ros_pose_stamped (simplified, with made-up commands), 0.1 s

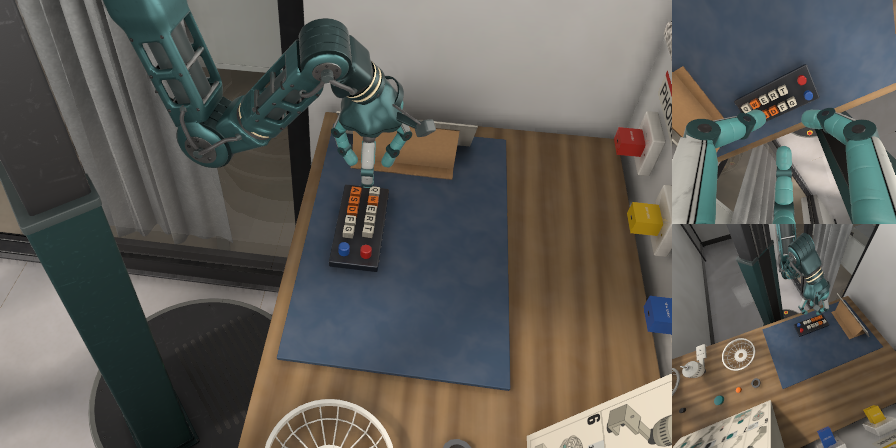R 324 -213 197, 0 0 -100, -99 12 0, 45, tips 0 -31 152, 27 15 152, -27 16 153. Base. Camera -122 -846 932, 34 57 -75, 85 -53 -1
pose: {position: {x: 0.3240, y: -0.2133, z: 0.1968}, orientation: {x: 0.661, y: -0.750, z: 0.001, w: 0.000}}
gripper: {position: 0.0455}
thumb: {thumb_x: 0.0000, thumb_y: -0.0314, thumb_z: 0.1523}
index: {index_x: 0.0266, index_y: 0.0153, index_z: 0.1525}
middle: {middle_x: -0.0269, middle_y: 0.0155, middle_z: 0.1525}
base: {forward: 0.0000, left: 0.0000, turn_left: 0.000}

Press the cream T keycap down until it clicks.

pose: {position: {x: 0.3239, y: -0.2132, z: 0.2046}, orientation: {x: 0.661, y: -0.750, z: 0.000, w: 0.000}}
gripper: {position: 0.0456}
thumb: {thumb_x: 0.0000, thumb_y: -0.0308, thumb_z: 0.1522}
index: {index_x: 0.0267, index_y: 0.0153, index_z: 0.1524}
middle: {middle_x: -0.0271, middle_y: 0.0155, middle_z: 0.1524}
